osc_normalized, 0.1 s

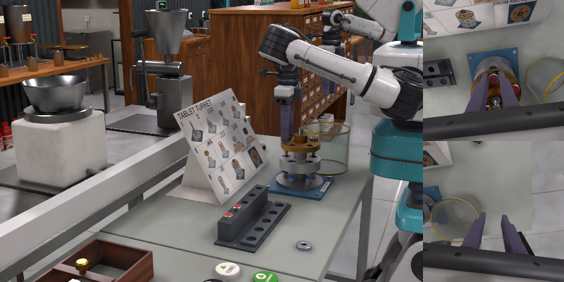R 359 -335 247, 0 0 -100, -26 -97 0, 35. L 405 -4 161, -1 0 -100, 3 -100 0, 23. Base. Camera -76 1468 614, 43 -85 -29, -89 -45 -2

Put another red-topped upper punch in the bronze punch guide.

[0.000, 0.000, 0.000, 0.000, 0.000, 0.000, 0.45, -0.001, -0.001, -0.007, 0.000, 0.000, 0.000, 0.47, 0.000, 0.000, 0.000]
